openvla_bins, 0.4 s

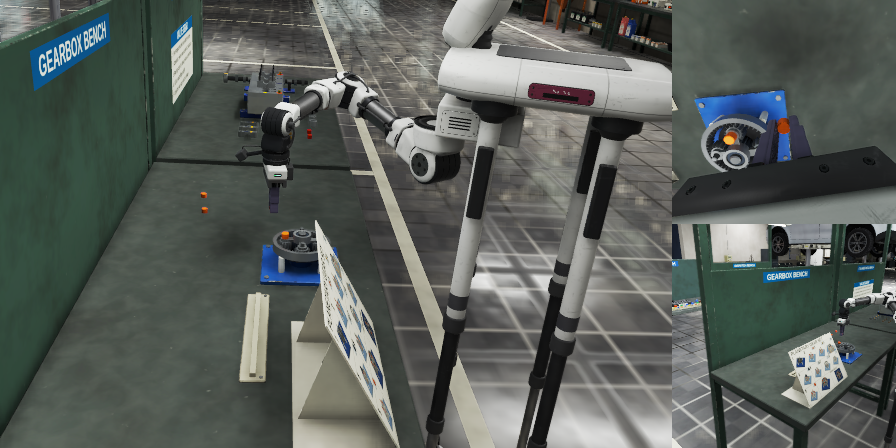R -161 -45 1699, -8 91 41, -20 -42 89, 16. Base. Camera 786, 7 -91 -41

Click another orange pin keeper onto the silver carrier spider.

187 150 91 128 128 128 19 128 128 128
